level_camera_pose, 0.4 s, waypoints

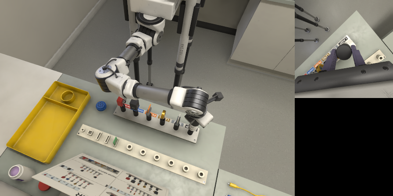R 190 712 325, 25 95 20, 63 0 -77, 39. Base. Camera 903, -1 86 50, 100 1 0
R547678331525595520563500423039 B500500500

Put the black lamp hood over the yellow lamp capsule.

R548682331526594521563500423033
